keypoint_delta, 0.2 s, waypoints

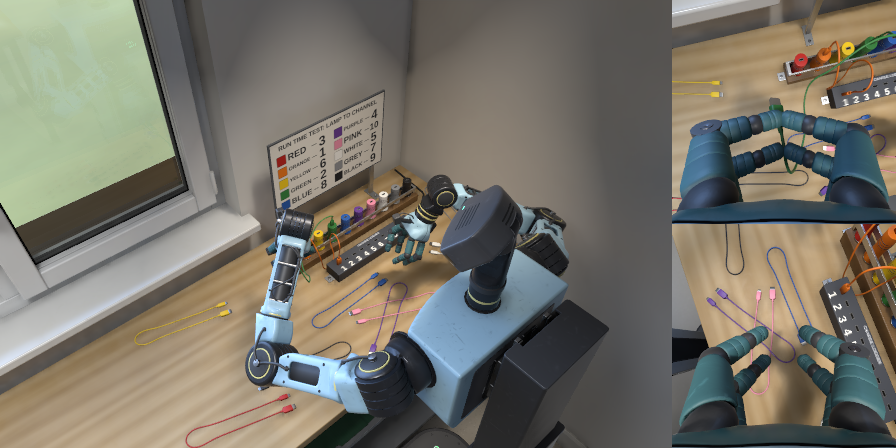R 150 1129 1026, -47 86 -18, -34 0 94, 31, tips 18 -24 131, 19 23 131, -19 23 131, -19 -23 131. L -137 1077 978, -16 90 41, 90 -3 43, 0, tips 19 4 110, 19 -7 111, -19 -7 109, -19 7 109. Base. Camera 1294, -1 70 71, 100 2 0

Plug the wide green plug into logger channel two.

R500500500501500496498500504t500500500i500500500m500500500r500500500 L493475475550481531546481548t500495496i500508494m500505497r500495497 B500500500
